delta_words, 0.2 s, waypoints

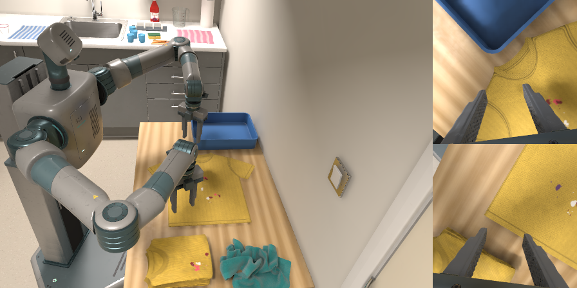R -48 906 799, 0 100 0, 86 0 51, 62. L -43 890 1204, 0 100 0, 89 0 -45, 62. Base. Camera 1798, 5 61 79, 100 -8 0

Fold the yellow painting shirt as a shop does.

R right 6 down 17 away 3 cw 7 close 5 L left 13 down 22 away 1 ccw 10 close 5
